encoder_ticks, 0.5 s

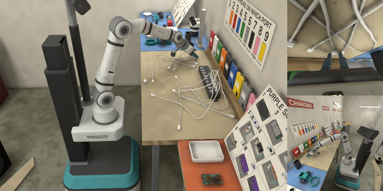R joints -28 15 101 -11 20 -166, 636 288 21, 65 27 -71, -39 92 -1, 23. Torso joints 208. Base. Camera 280 -1175 772, 1 81 -59, 100 -2 -1
1731,2215,3195,1921,2280,158,23,208,0,0,2048

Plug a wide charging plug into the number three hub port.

1731,2215,3195,1921,2280,158,0,208,0,0,2048
